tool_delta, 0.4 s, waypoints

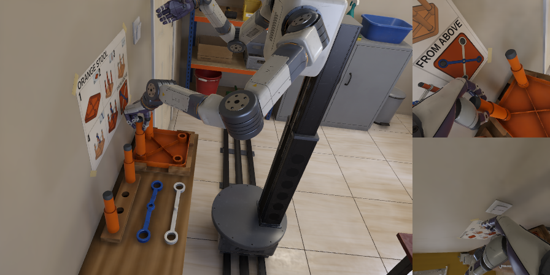R -96 294 1146, -3 -14 -99, -90 43 -3, 96, tips 15 -12 123, 21 106 124, 4 106 125, -13 107 122, -28 104 102. L -183 654 861, 0 100 -1, 89 0 -46, 21, tips 15 -28 124, 24 -64 125, 6 -65 125, -10 -43 56, -22 -42 51. Base. Camera 839, 6 62 78, 99 -10 0

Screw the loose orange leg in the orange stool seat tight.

R500501500 L500499500500500407514t501507500i500492500m500493500r500501503l500502505 B500500500
